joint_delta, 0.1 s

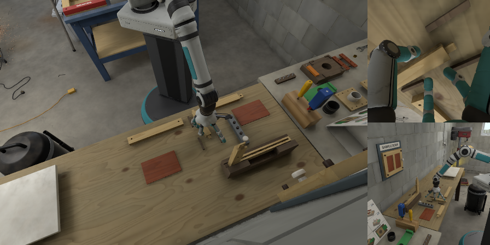R joints -52 64 80 0 36 92, 431 478 40, 0 0 -100, 77 -64 0, 55, tips 0 -35 146, 113 -37 129, 21 29 147, -21 28 147, -113 -37 129. Torso joints 812. Base. Camera 884 621 906, -44 -26 -86, -40 91 -7

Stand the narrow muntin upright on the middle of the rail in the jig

R500517489500493499499t500500500i499500500m500500500r500501500l501501500 B500500500
